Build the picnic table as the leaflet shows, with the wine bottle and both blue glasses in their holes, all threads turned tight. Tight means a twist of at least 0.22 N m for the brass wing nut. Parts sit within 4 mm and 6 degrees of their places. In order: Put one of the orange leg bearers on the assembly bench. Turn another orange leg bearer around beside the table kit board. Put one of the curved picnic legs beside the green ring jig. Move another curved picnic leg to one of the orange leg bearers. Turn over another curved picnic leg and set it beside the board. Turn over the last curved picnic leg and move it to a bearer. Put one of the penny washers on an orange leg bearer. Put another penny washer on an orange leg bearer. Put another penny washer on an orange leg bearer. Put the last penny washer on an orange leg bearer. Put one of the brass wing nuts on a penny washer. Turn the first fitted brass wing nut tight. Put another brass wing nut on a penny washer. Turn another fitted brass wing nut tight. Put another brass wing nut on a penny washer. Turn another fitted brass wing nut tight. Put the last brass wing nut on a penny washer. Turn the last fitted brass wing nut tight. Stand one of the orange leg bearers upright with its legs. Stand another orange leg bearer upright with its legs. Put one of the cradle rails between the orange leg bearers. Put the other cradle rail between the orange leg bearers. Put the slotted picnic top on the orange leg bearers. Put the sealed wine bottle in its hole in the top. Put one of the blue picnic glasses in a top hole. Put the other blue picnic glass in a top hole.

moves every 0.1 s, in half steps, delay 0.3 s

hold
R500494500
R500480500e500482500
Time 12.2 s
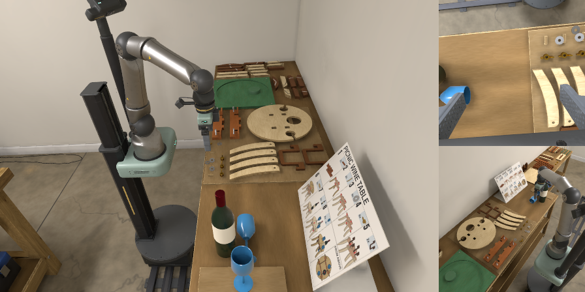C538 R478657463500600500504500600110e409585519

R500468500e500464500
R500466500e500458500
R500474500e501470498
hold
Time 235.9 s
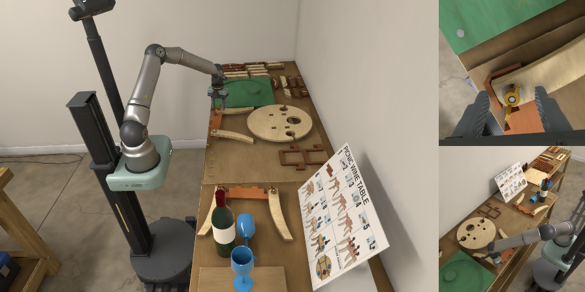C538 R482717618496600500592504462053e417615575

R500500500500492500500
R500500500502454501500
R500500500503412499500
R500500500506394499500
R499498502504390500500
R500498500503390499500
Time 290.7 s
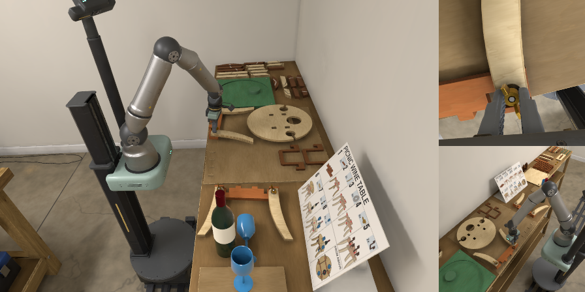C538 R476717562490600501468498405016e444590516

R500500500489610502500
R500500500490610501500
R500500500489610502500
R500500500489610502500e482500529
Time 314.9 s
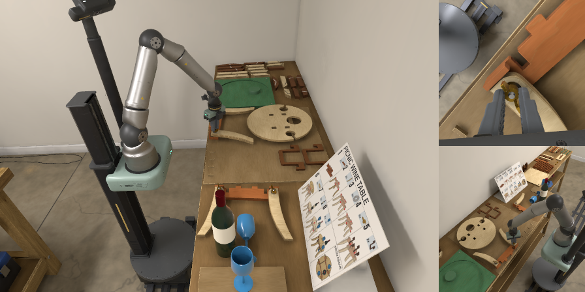C538 R477716562491600501572505569016e425590540

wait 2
Re509498489
R500500500500500500540
R503488499502500501540e505492482
R502470501502498501540e494488477
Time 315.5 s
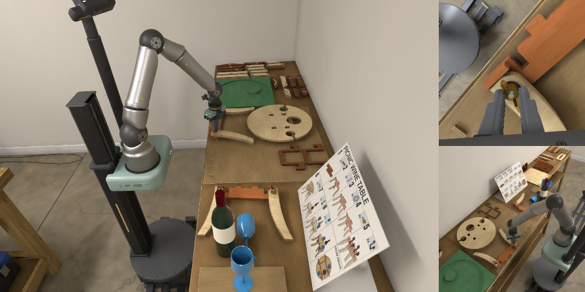C538 R477716562491600502572505570016e425590540

R499466509497492493540e476486485
R489476528492480483540
R479494548488468474500
R470514562485458464500
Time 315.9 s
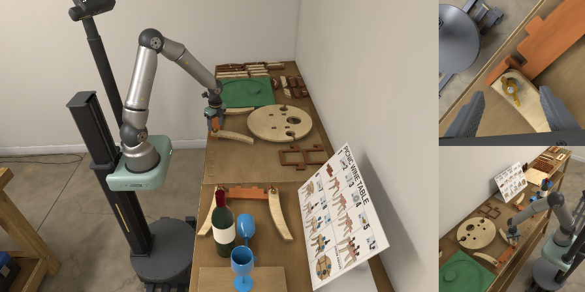C538 R477711562491600502571505571078e426588536

R468524572484452459500
R466526575484450459500
R466524578484450459500
R464524579485452457500
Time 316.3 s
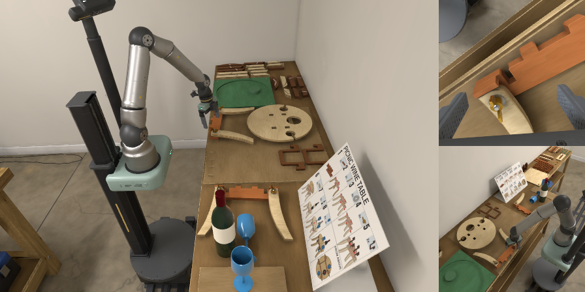C538 R472711574515599493550498587104e416586540

R472516558488464466500
R488506526495484485500
hold
hold
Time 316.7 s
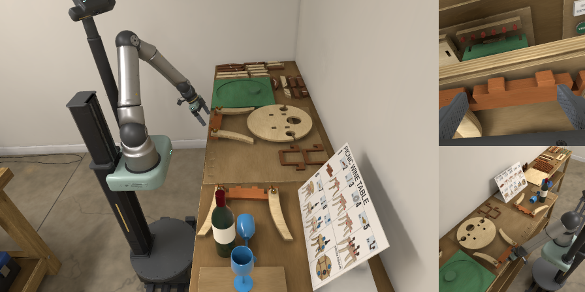C538 R464717590547588494514499599104e395593556

R500504500
R514524497
R525546495
R524544496
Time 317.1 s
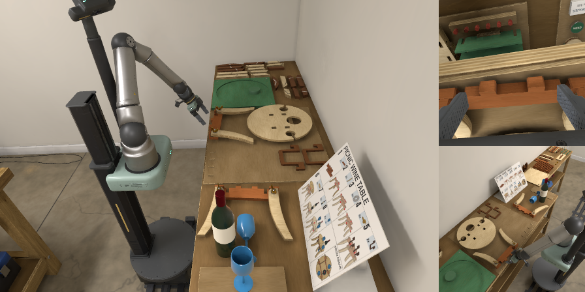C538 R464717592550586495511500599104e389596560

R516528498
R508512498
R503504499
hold
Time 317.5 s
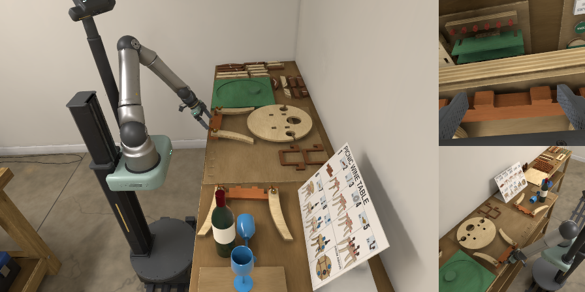C538 R468725591550586495511500599104e392601566

hold
R500500500500500500496
hold
R500500500500500500496
hold
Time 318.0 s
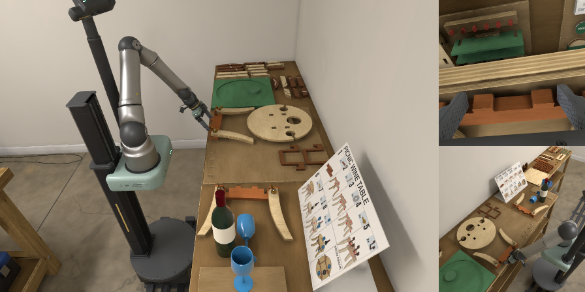C538 R469726591550586495511500599104e393603567

R500500500500500500496
hold
R500500500500500500496
hold
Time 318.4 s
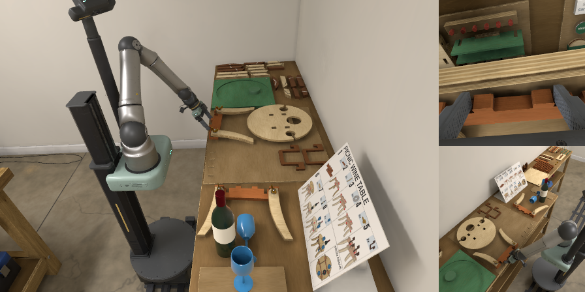C538 R469726591550586495511500599096e393603567

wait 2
R497454501
R494408501
R496388500
R499390502
R504390500e510448414
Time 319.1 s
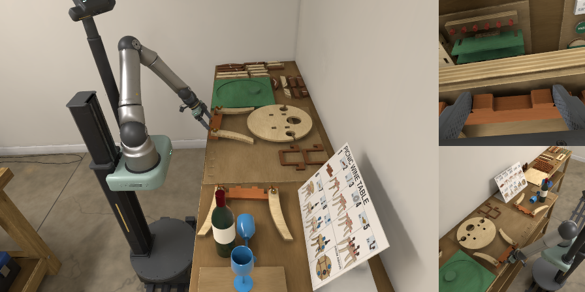C538 R469725591550586494511500599094e393600564

R511394498500500500500e520456418
R525400497501500506500
R538410496503500514500
R551426495504500524500
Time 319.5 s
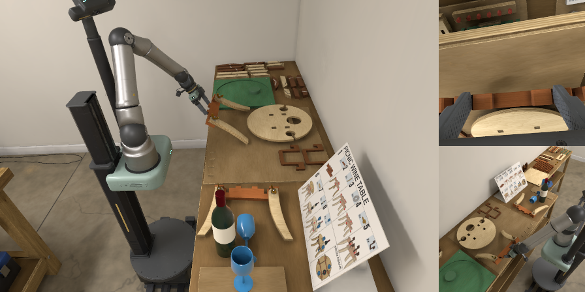C538 R468698591550587494511500599094e394586545

R563442495504500531500
R574460493503500535500
R582472491503500535500
R583482489504500534500
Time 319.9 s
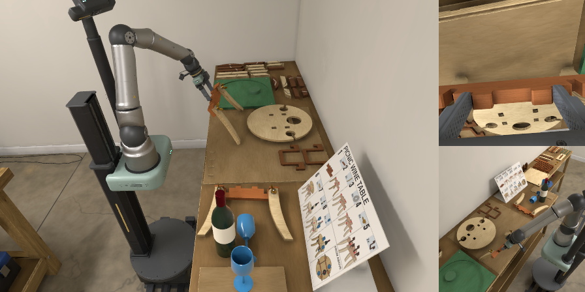C538 R476678590539592495511500599094e401581533

R578490490504500531500
R564500493503500525500
R547510494503502518500
R528518497501502513500
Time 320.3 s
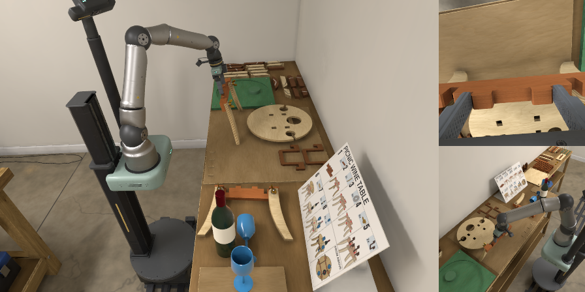C538 R493670588513599498511500599094e415586538

R516524498500502507500
R507520500500502504500
R503516499
R500516500
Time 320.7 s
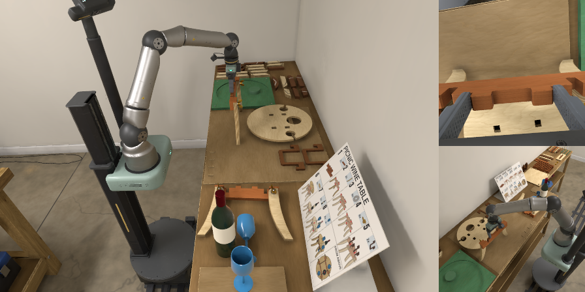C538 R503669587497600501510500599094e428592543

hold
R497516501500500500490
hold
R498514499
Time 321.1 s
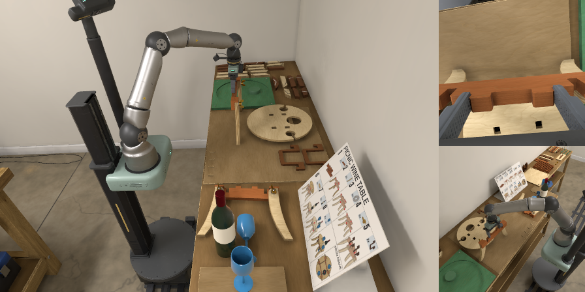C538 R505670587496600501510500599094e430593544

R500496500
R499480497500498500500
R503480485500492500500
R505496474500486500500
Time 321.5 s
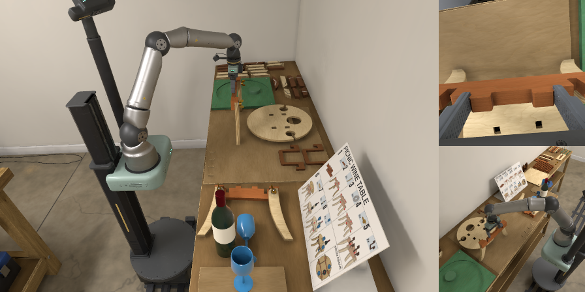C538 R505670587496600501510500599094e430593544

R506510480500490500500
R501512491
R498506499
hold
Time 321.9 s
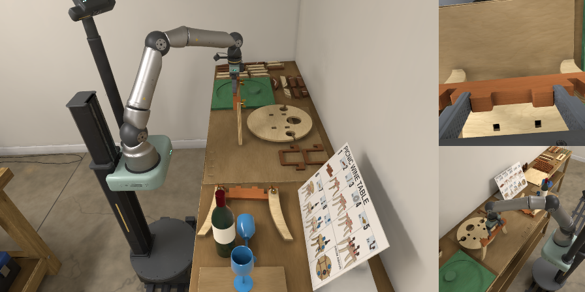C538 R506668583495600501503499600093e430592542

hold
hold
R500500500501500498510
R500500500501500498507
R500500500500500500500
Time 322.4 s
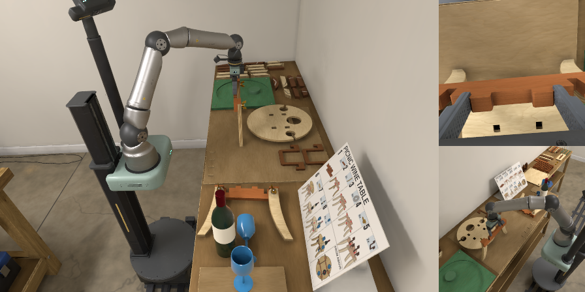C538 R506670583495600500503500600093e430592541

R500498500
R500496500
hold
hold
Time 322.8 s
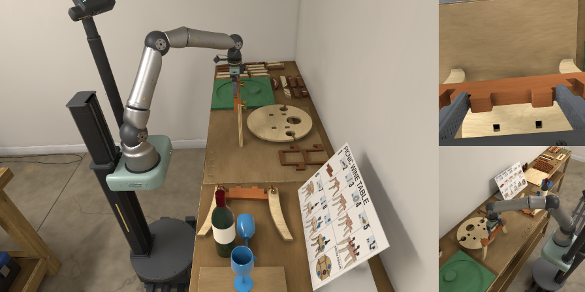C538 R506670583495600501503499600100e430592541

hold
R500464500500500500503
R498434496e489492495
R482450479497492501500
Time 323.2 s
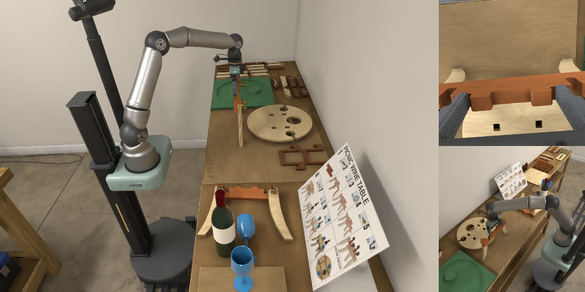C538 R506669583495600501503499600100e430592541

R466486461494484501500
R452514441493478500500
R441532429492474502500
R440540423491472503500
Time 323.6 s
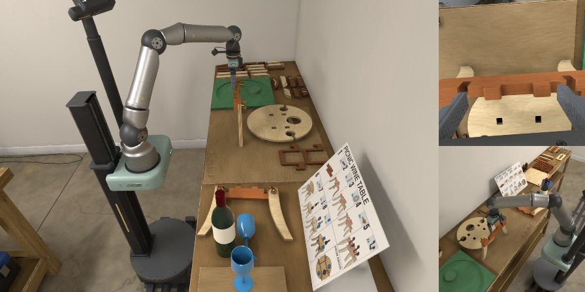C538 R503660580495600499499501600103e427590539

R447544420491470503500
R461546416491468506500
R481548412490468508500
R505550411490468508500
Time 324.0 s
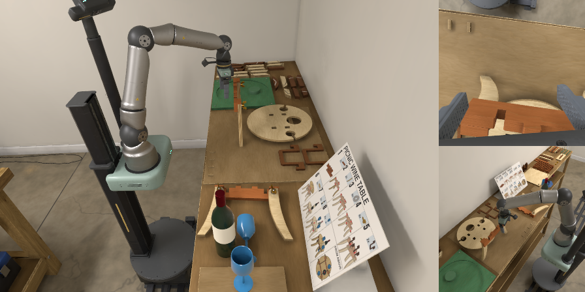C538 R491667564495600492479507597103e419583529

R519550412491468511500
R526550412490468512500
R527550410491466511500
R527550410491466511500
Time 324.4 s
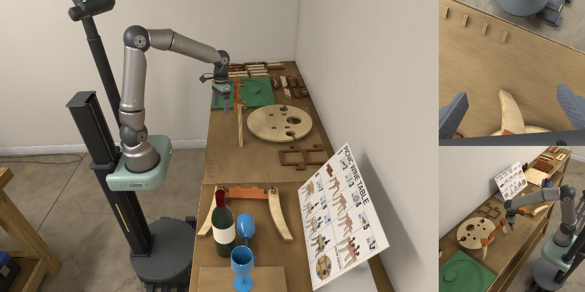C538 R488676547493599485458511590103e417581523

R527550410491466511500e541518514
R527550413491468511500e542520513
R527550413489468510500
R528550411489466510500
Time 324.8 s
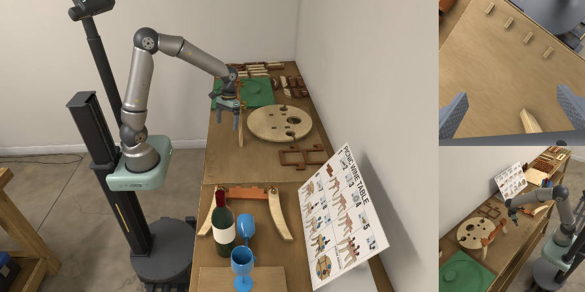C538 R494689525489596474433511573103e425583524

R528550411491466511500
R528548411491466511500
R528550411491466511500
R527550413491468511500
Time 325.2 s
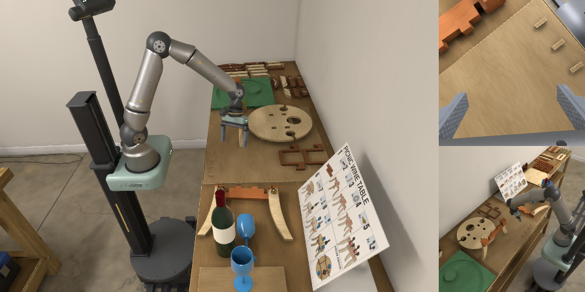C538 R501700505489593464415510553103e435588526

R528550411491468511500
R530548412492466509500
R526544419492468509500
R515528450494482506500
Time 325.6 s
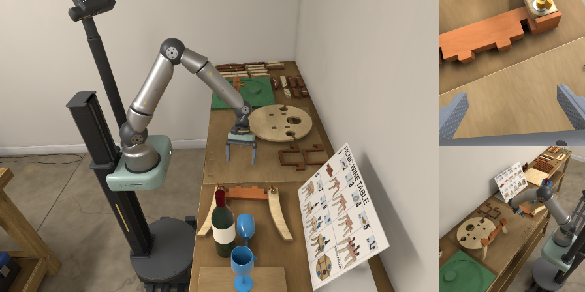C538 R507712485491589456404504529103e448595524

R507510485497494501500
hold
R499498502
hold
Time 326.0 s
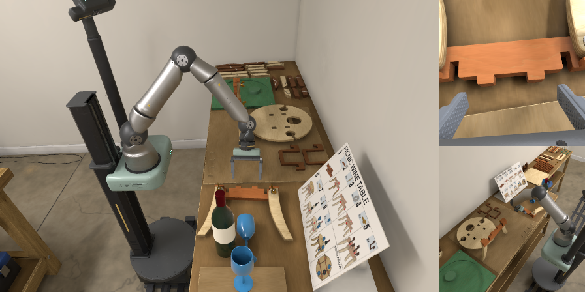C538 R512719471494586450401499511103e457602521

hold
R498524484
R498546470e531530503
R497544472e528530504
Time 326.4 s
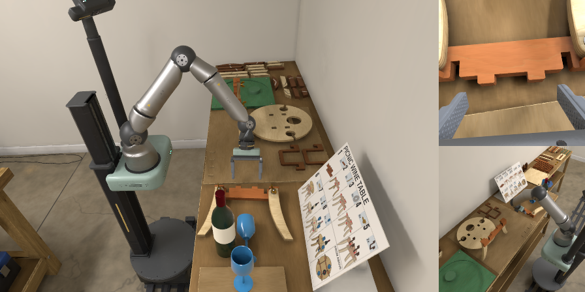C538 R512719472495586450401500511103e457602521

R498528484e517518499
R497514493e508508498
Re503502499
hold
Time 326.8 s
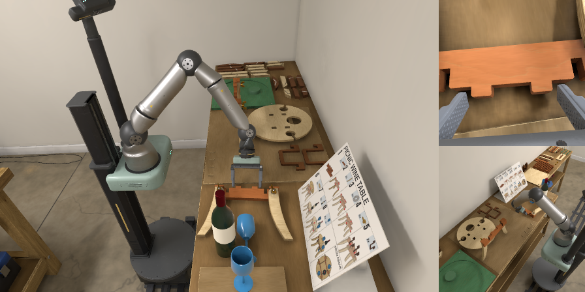C538 R511727467494586450401500511103e462606521

hold
R501500498500502500496
hold
R500500500500500500496
